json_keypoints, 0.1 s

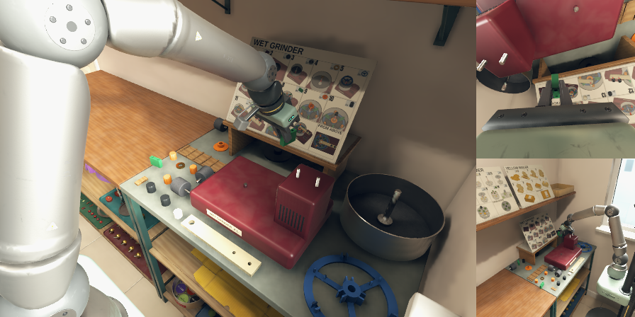R 620 -54 1102, 47 -9 -88, 20 98 1, 13. Base. Camera 62 -350 1494, 62 50 -60, 63 -78 0
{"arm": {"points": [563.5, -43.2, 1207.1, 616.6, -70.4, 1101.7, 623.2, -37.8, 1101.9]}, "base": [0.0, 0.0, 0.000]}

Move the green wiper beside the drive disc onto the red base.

{"arm": {"points": [543.5, -85.3, 1216.4, 594.4, -114.0, 1110.8, 601.9, -88.3, 1110.8]}}
